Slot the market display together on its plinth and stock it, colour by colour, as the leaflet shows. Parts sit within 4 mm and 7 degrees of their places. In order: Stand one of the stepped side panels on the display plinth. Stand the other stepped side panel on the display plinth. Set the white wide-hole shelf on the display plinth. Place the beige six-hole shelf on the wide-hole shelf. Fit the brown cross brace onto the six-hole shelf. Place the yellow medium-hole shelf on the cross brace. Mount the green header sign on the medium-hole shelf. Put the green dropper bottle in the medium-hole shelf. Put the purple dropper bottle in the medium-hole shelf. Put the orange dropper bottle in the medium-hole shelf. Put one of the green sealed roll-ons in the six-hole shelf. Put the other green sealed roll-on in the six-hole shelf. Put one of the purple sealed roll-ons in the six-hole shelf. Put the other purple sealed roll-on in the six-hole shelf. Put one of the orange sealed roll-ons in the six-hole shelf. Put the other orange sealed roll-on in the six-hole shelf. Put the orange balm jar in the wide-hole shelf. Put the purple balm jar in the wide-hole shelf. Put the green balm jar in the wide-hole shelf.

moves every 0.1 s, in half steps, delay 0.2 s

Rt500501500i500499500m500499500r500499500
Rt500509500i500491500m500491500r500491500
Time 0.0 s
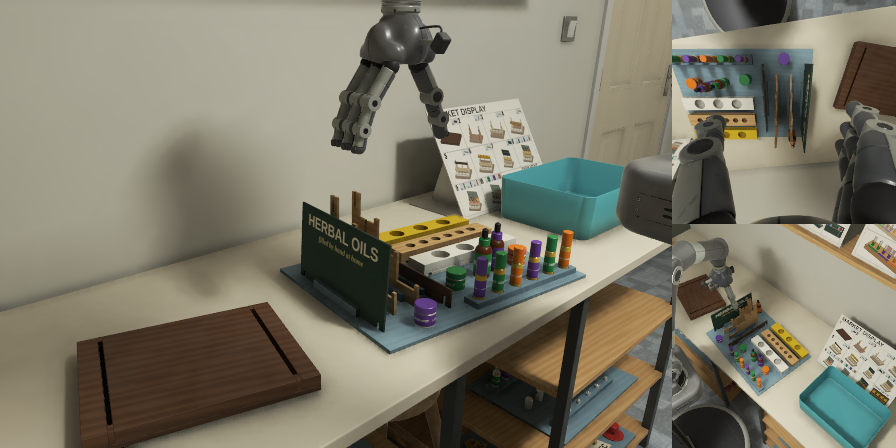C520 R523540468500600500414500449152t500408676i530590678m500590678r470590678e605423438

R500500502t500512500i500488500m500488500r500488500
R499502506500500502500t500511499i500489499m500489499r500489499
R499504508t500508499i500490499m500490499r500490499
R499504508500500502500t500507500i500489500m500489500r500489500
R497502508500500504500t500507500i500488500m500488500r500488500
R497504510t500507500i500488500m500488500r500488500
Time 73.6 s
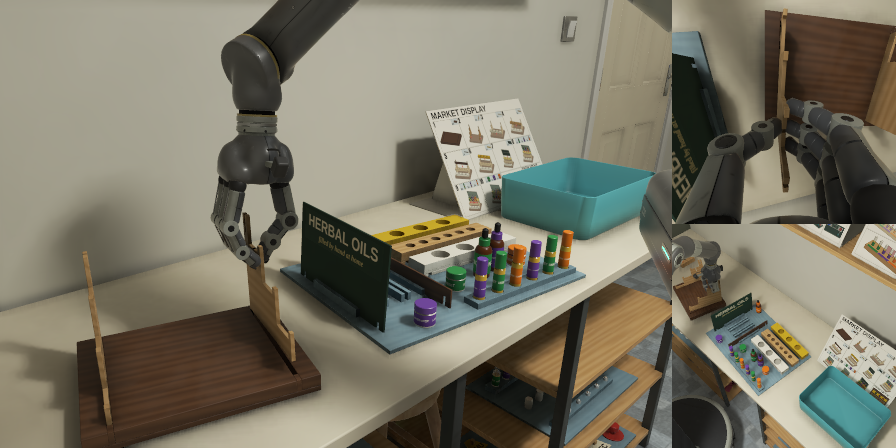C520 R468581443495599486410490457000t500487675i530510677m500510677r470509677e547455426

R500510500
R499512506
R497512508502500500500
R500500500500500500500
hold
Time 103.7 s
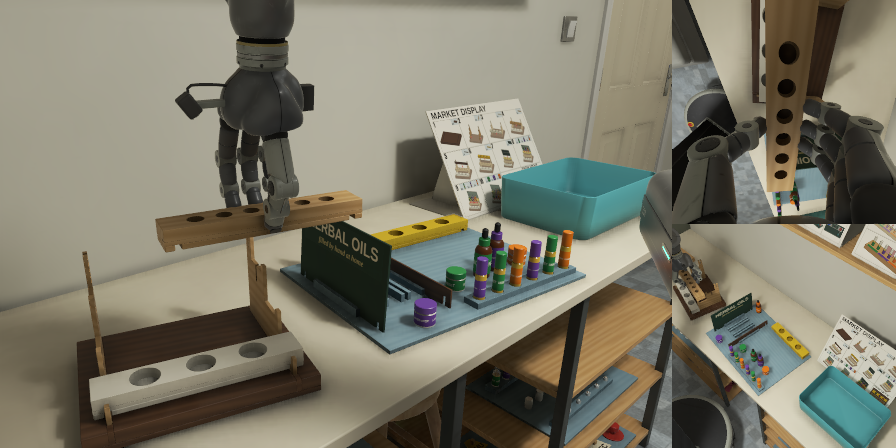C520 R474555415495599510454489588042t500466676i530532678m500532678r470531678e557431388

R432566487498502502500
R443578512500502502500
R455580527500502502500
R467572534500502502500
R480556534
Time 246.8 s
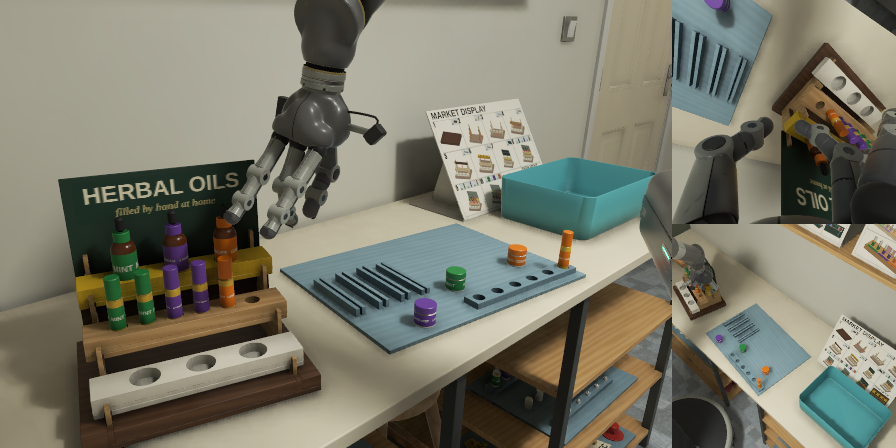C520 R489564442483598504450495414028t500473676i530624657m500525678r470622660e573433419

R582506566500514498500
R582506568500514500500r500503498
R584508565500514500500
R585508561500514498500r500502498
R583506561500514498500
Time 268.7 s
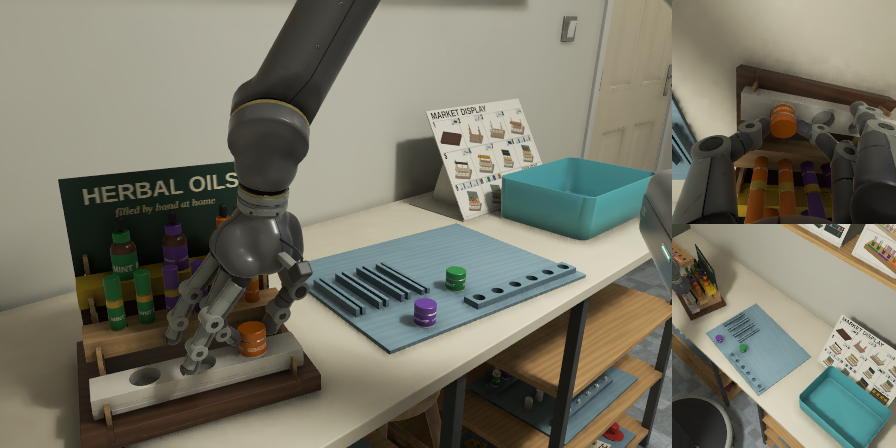C520 R471594408486598511418495443031t500471675i530595677m500525678r470595676e540446397

R502498498500500500500
hold
hold
hold
hold
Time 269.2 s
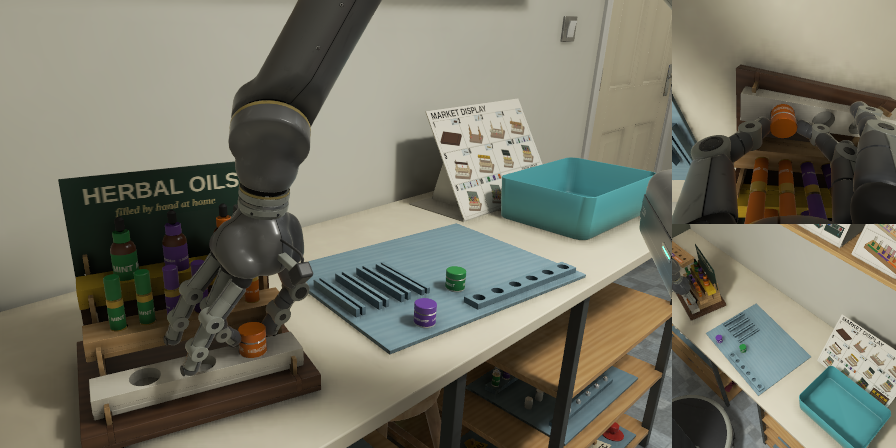C520 R471594408485598511418495443031t500471675i530595677m500525678r470595676e540447397

hold
R502500498
R502502500
R500504500
R500504500
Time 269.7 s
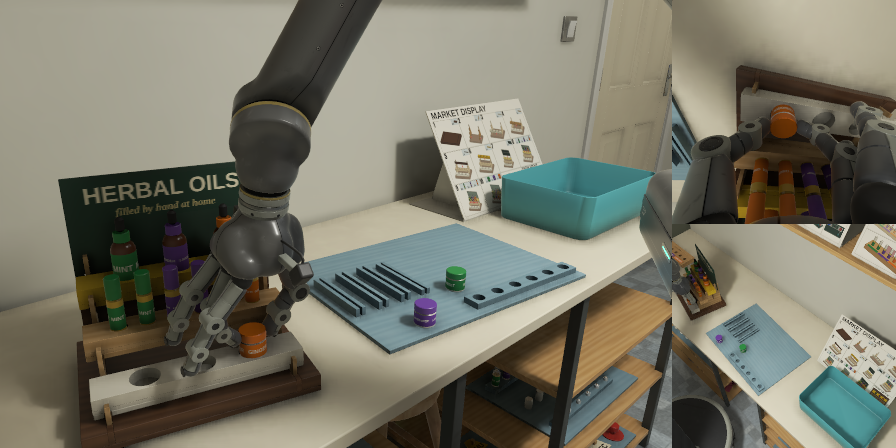C520 R472595408486598511418495443031t500471675i530595677m500525678r470595676e540447396

R500504500
R500504500
R500504500
R500504500
R500504500
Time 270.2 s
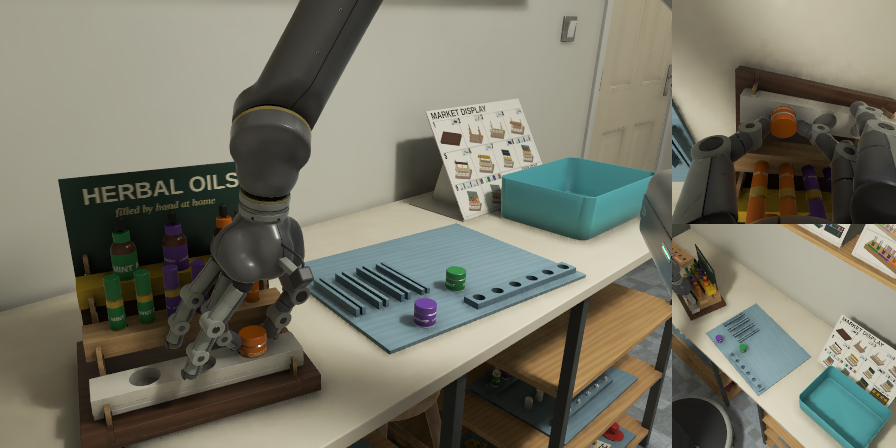C520 R472596408486598511418495443031t500471675i530595677m500525678r470595676e539447396

R500504500
R502506500
R502506498
R500504498
R500504500
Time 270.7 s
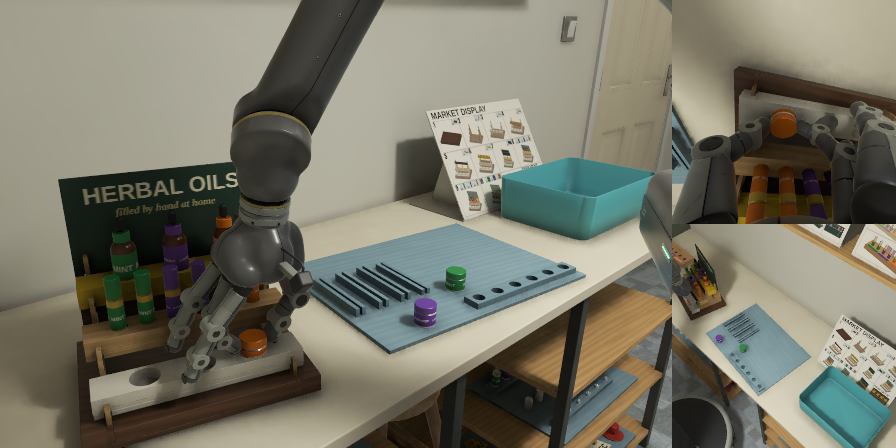C520 R472597408485598511418495443031t500471675i530595677m500525678r470595676e538448396

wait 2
R502502500
hold
R500500498
R500498498
hold
R498502498
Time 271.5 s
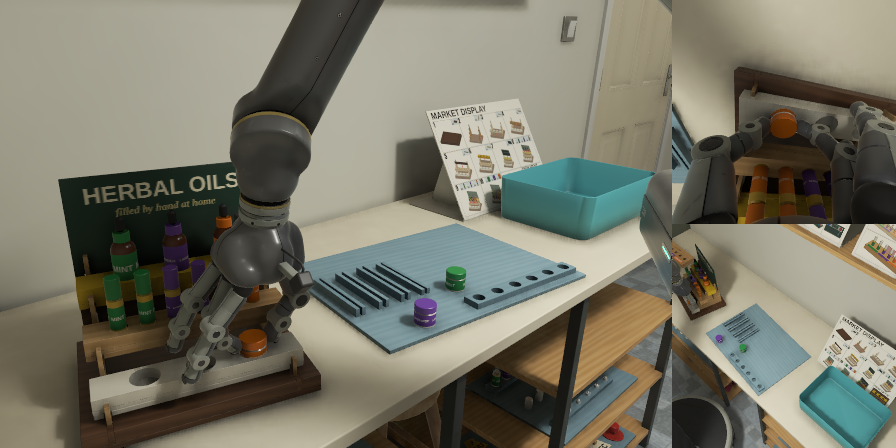C520 R472597408486598512418495443031t500471675i530595677m500525678r470595676e538448396

R498504500
R500504500
hold
R498502500
R498500502
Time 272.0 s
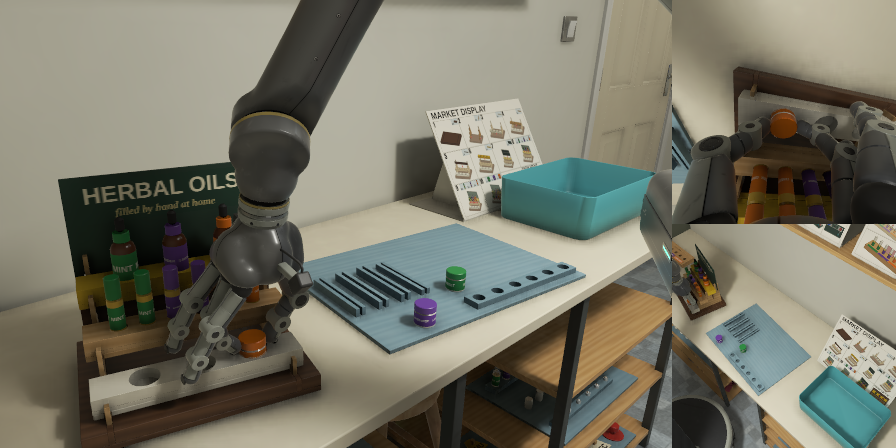C520 R471597408486598512418495443031t500471675i530595677m500525678r470595676e538448396

hold
R502498504
R502498504
R502502502
R500504500
R500504500
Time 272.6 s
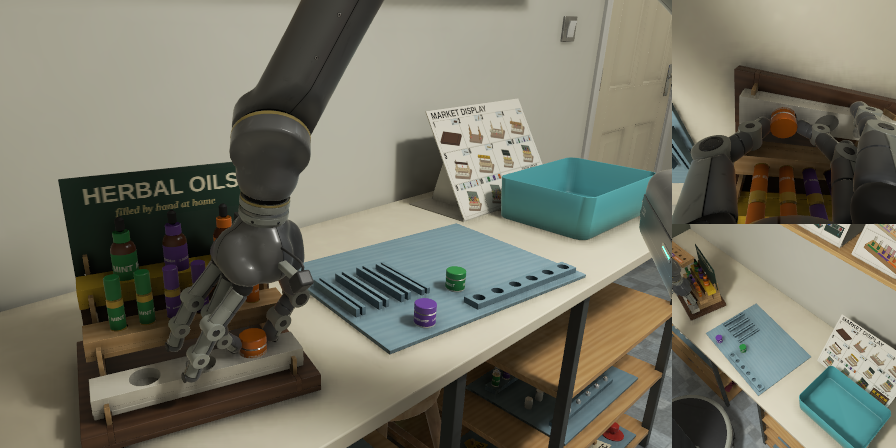C520 R472597408486598511418495443031t500471675i530595677m500525678r470595676e538448397

hold
R502504500
R502502498
R504502498
R504500500
R504498498
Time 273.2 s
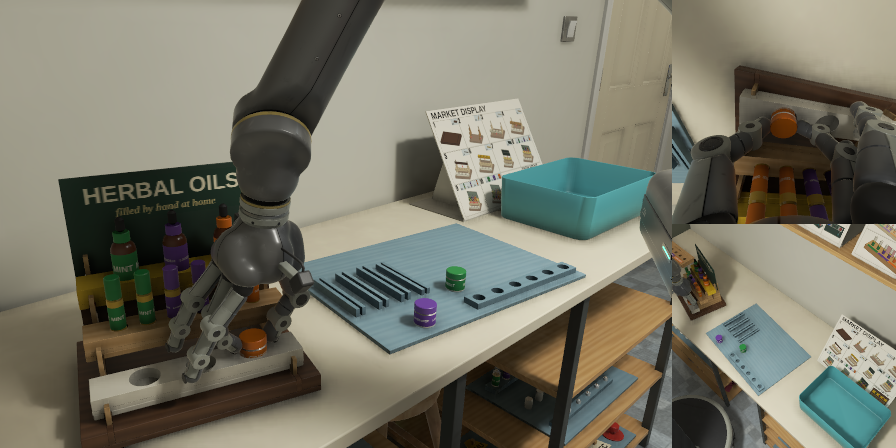C520 R472597408486598512418495442031t500471675i530595677m500525678r470595676e538448396

R502498496
R502502496
R500504498
R502506498
hold
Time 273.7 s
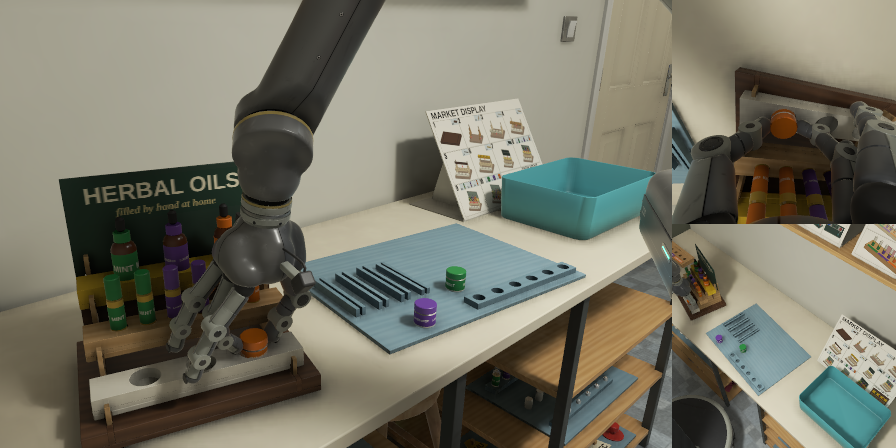C520 R472597408485598512418495443031t500471675i530595677m500525678r470595676e538448396

R502506500
hold
R500506500
R500504500
R502502498
R500500496
hold
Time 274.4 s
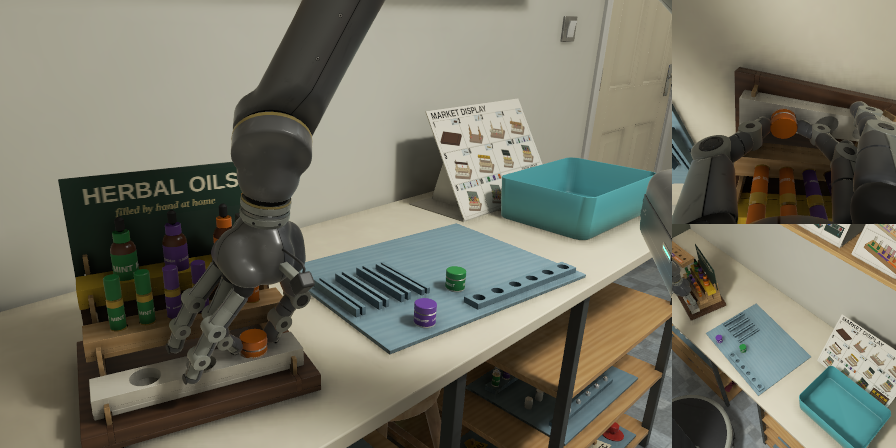C520 R472597408486598512418495443031t500471675i530595677m500525678r470595676e538448396

R500500496
R498498496
R498500498
R498502500
R500504500
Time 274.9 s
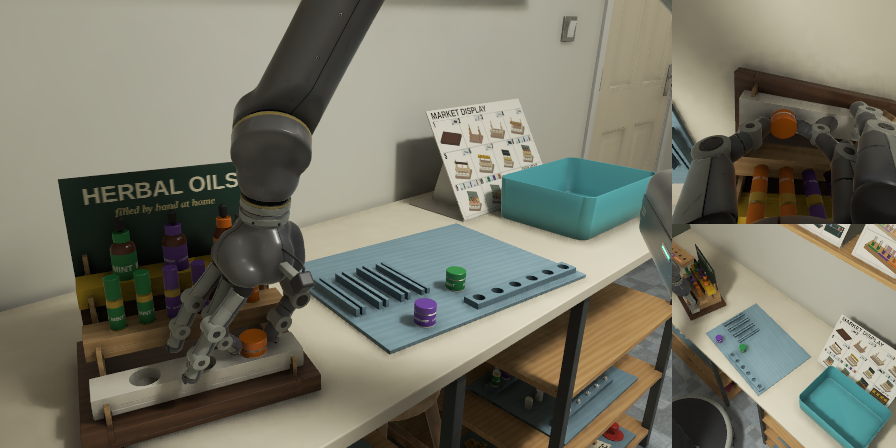C520 R472597407486598512418495443031t500471675i530595677m500525678r470595676e538448396

R500504500
R500506498
R500504498
R498502498
hold
R498500498
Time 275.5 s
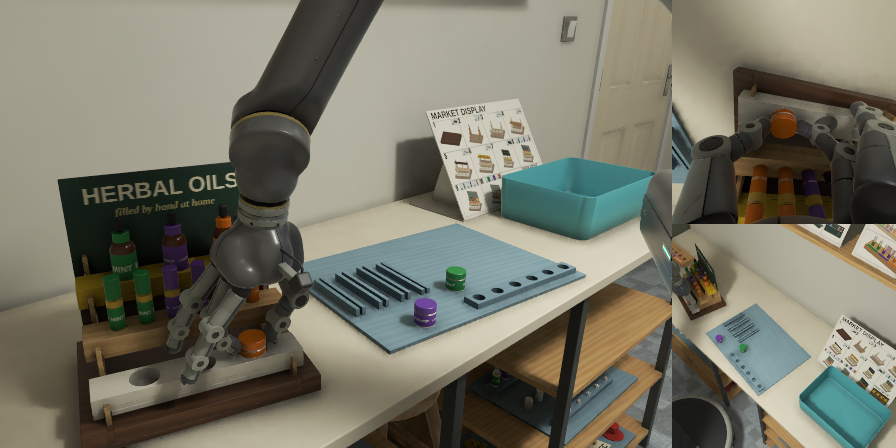C520 R471597407486598512418495443031t500471675i530595677m500525678r470595676e538448396

R496498502
hold
hold
R500496502
R500498502
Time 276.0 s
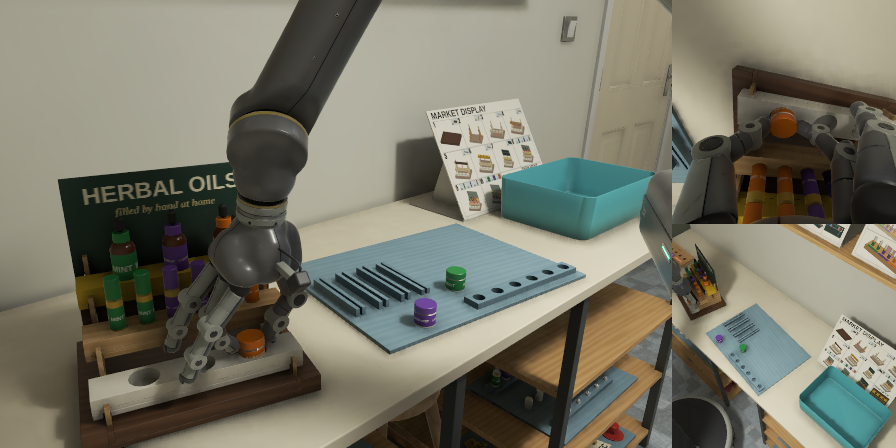C520 R471597408486598512418495443031t500471675i530595677m500525678r470595676e538448396

R500502502
R500504500
R500504500
R500504500
R502504502
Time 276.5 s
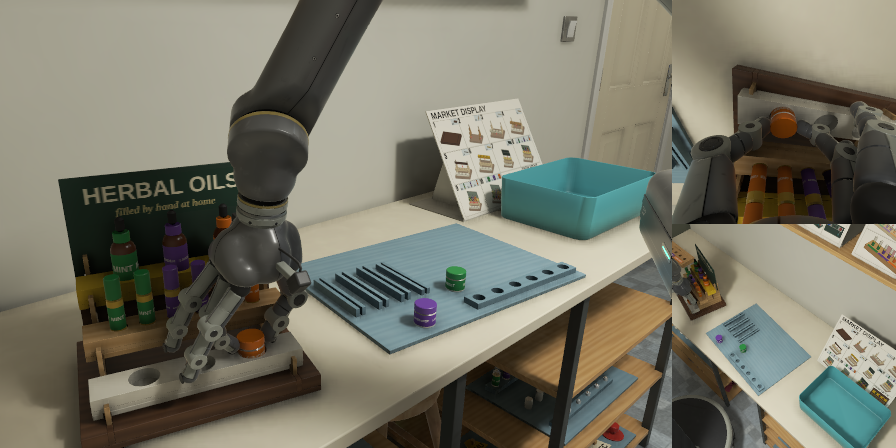C520 R471597408486598511418495443031t500471675i530595677m500525678r470595676e538448396

hold
R504502504
R504500504
R504500504
R504498502
hold
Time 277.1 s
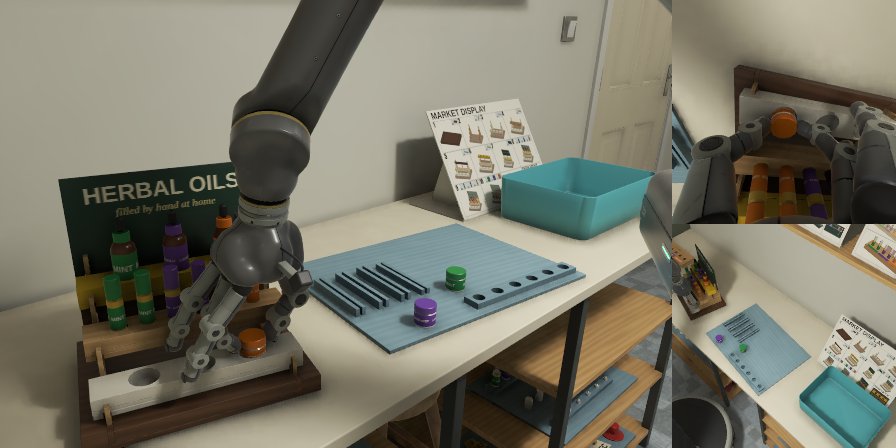C520 R471597408486598512418495442031t500471675i530595677m500525678r470595676e538448397

R502502502
R500504500
R500506500
hold
R500504500
R500502498
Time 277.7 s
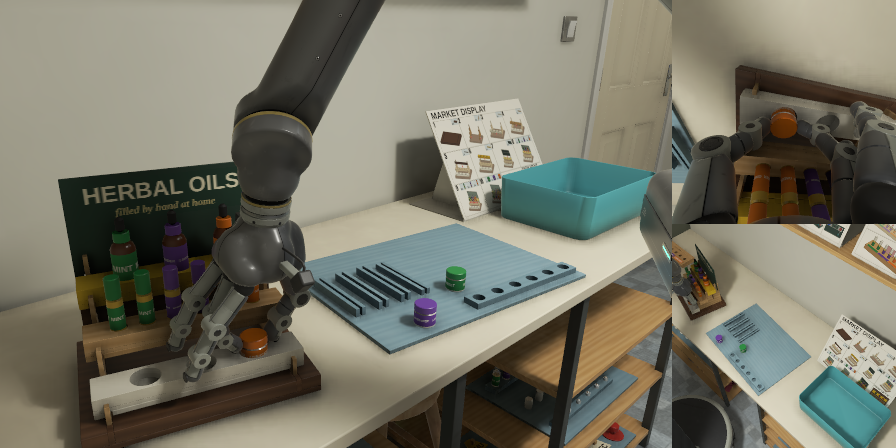C520 R472597409486598512418495443031t500471675i530595677m500525678r470595676e538448397

R502500498
hold
R504498498
R504498496
R502502498
R500504500
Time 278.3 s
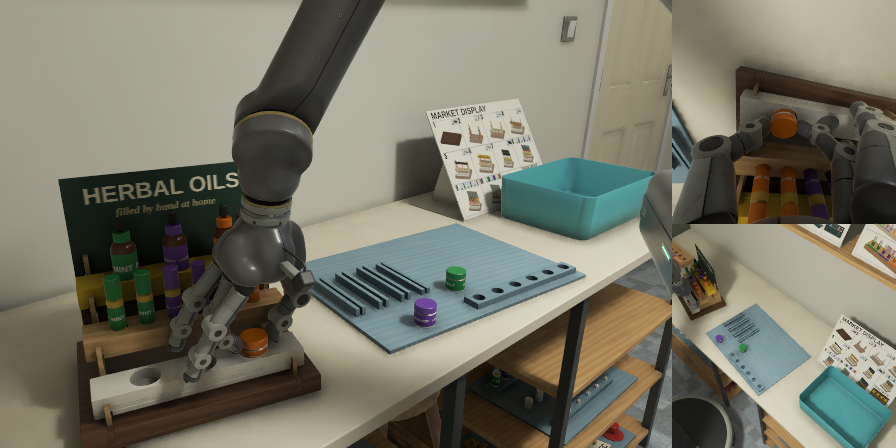C520 R472597408486598512418495443031t500471675i530595677m500525678r470595676e538448396

R500504500
hold
hold
R502502496
hold
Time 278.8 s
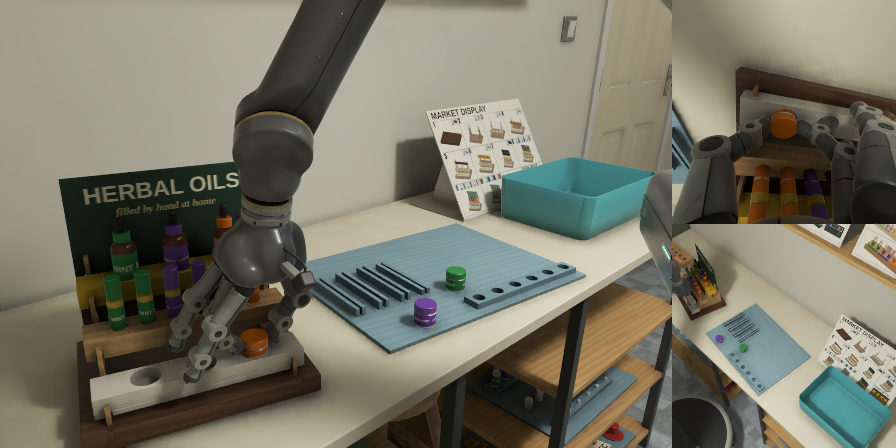C520 R472597408485598512418495443031t500471675i530595677m500525678r470595676e538448396

R504500498
R502498496
R498500496
R498502498
R500504500
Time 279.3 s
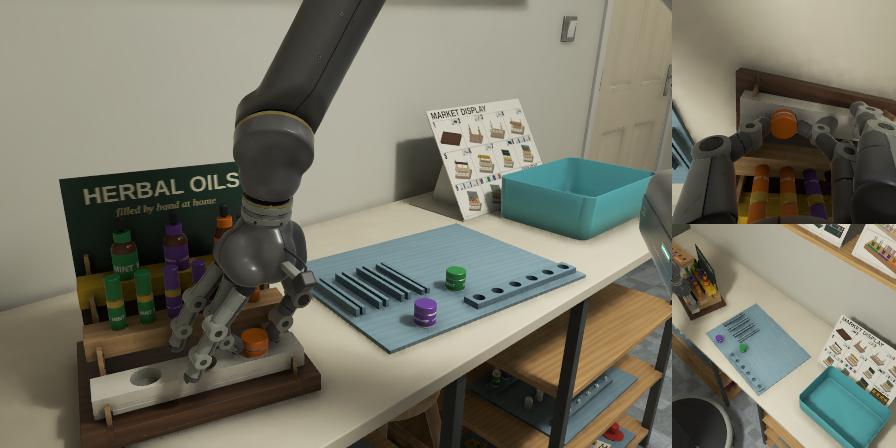C520 R472597408485598512418495443031t500471675i530595677m500525678r470595676e538448396

R500504498
R500504498
R502504498
R501502494
R499500494
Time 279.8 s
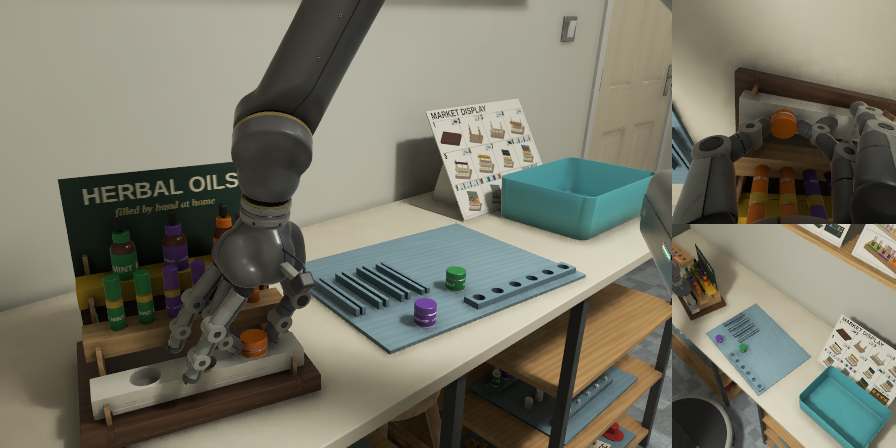C520 R472597408486598512418495443031t500471675i530595677m500525678r470595676e538448396

R500502498
R500504502
R500504500
R500506500
hold
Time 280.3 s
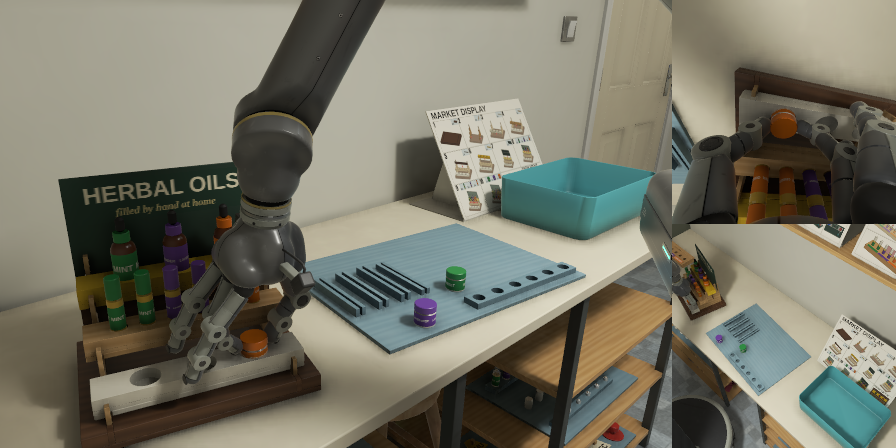C520 R472597408486598512418495443031t500471675i530595677m500525678r470595676e538448396

R498504498
R497502494
hold
R496500496
R498498496
R500500498
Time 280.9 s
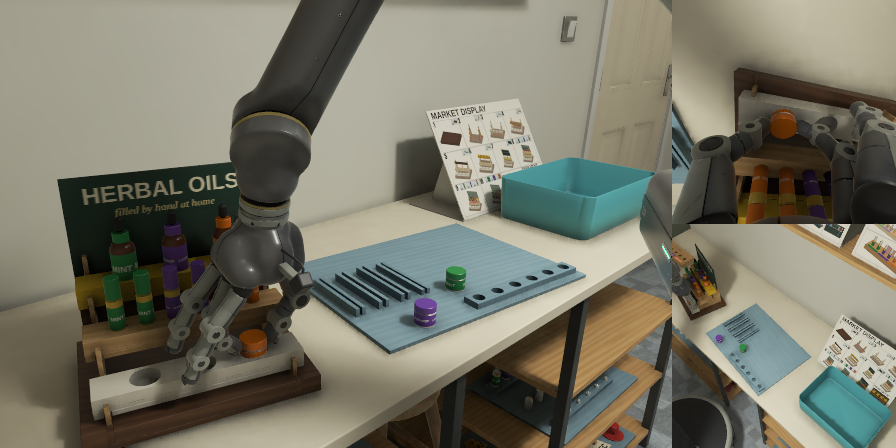C520 R472597407486598512418495443031t500471675i530595677m500525678r470595676e538448396

R500502500
R500504500
hold
R500504498
R498502496
R496500498
